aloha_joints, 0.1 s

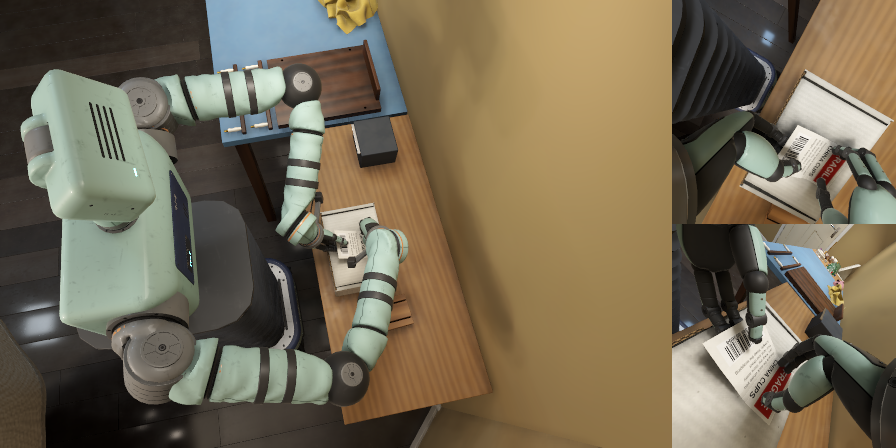R joints 72 33 -77 83 106 -58 -18, 471 2 92, 1 -10 -100, 0 100 -10, 40, tips 13 13 104, 18 66 105, 3 65 105. L joints 89 27 -101 115 76 -84 -51, 400 1 112, 82 -18 -54, 52 -14 84, 14, tips 13 -25 104, 17 -51 105, 3 -51 106. Torso joints 273. Base. Camera 325 -317 1127, 7 34 -94, 98 -20 0
[1.554, 0.468, -1.761, 2.002, 1.330, -1.459, -0.898, 0.17, 0.013, -0.025, 0.104, 0.017, -0.051, 0.105, 0.003, -0.051, 0.106, 1.252, 0.577, -1.343, 1.442, 1.856, -1.011, -0.313, 0.49, 0.013, 0.013, 0.104, 0.018, 0.066, 0.105, 0.003, 0.065, 0.105, 0.273, 0.000, 0.000, 0.000]

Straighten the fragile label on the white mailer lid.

[1.554, 0.469, -1.760, 2.004, 1.330, -1.459, -0.897, 0.28, 0.013, -0.024, 0.104, 0.019, -0.062, 0.102, 0.003, -0.054, 0.106, 1.252, 0.577, -1.344, 1.441, 1.855, -1.012, -0.312, 0.50, 0.013, 0.013, 0.104, 0.018, 0.066, 0.105, 0.003, 0.066, 0.106, 0.273, 0.000, 0.000, 0.000]
